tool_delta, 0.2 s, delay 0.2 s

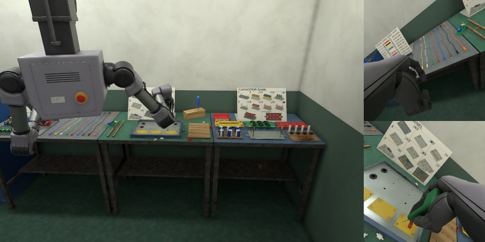R -123 618 1591, 0 100 0, 2 0 100, 35, tips 16 21 124, 23 71 126, 5 71 126, -13 68 121, -32 65 109. L -882 592 1356, 0 100 0, 21 0 -98, 9, tips 15 -30 108, 22 -63 110, 5 -44 74, -11 -40 66, -27 -38 59. Base. Camera 1599, 0 40 92, 100 1 0

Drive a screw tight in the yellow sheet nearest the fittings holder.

R504502500500500504485t504545481i498473491m500486496r501494499l500500500 L501500500500500500499t500500500i500501500m500500500r500500500l500501500 B500500500
